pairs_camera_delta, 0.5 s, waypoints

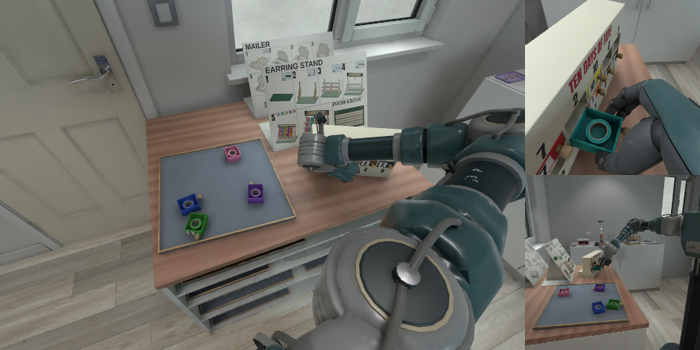R 235 -20 732, 6 21 98, 99 7 -7, 43, tips 13 17 124, 23 74 125, 6 75 125, -10 42 56, -22 42 51. Base. Head -50 48. Camera 1421, 0 -67 -74

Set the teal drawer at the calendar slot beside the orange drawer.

position x=+0 y=-2 z=+2 rotation rx=-0.2 ry=+0.1 rz=+0.0 grip=+3 thumb thumb_x=+0 thumb_y=-2 thumb_z=+0 index index_x=+0 index_y=+2 index_z=+0 middle middle_x=+0 middle_y=+1 middle_z=+0 ring ring_x=+0 ring_y=+0 ring_z=+0 little little_x=+1 little_y=+0 little_z=+0 | head pan=+0.4 tilt=+0.0
